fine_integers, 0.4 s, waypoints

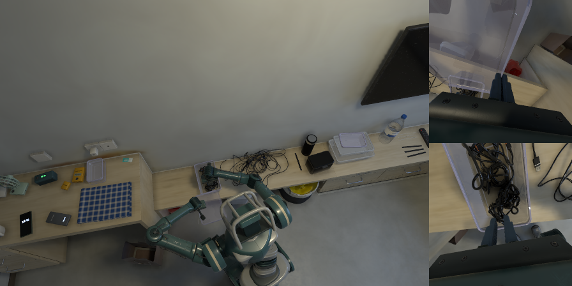R 516 -19 123, 6 4 -100, -30 -95 -6, 15. L 375 146 192, 14 -4 -99, 24 97 0, 1. Base. Camera -224 236 1998, 46 -21 -86, -51 -86 -7
51609,-1897,12317,-30530,4671,-742,1535,37495,14610,19197,3682,29712,-308,132,0,0,0

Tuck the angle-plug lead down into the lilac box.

50044,-1164,11333,-30610,4692,-672,35,37492,14607,19209,3680,29713,-322,35,10,-4,1
